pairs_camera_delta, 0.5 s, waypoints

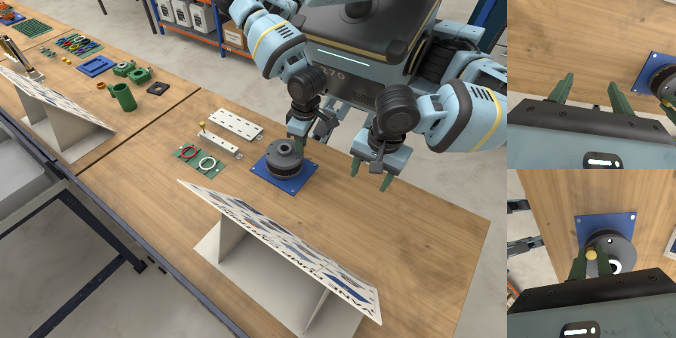R 139 -69 826, 6 63 78, -48 70 -53, 19. L 280 23 679, 7 64 77, -76 -46 45, 64. Base. Camera 1522, -7 -63 -77

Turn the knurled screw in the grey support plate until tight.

R: position x=+3 y=-1 z=+1 rotation rx=-3.6 ry=-34.5 rz=-43.2 grip=+15 | L: position x=+0 y=+0 z=+0 | base forward=+0 left=+0 turn_left=+0.0
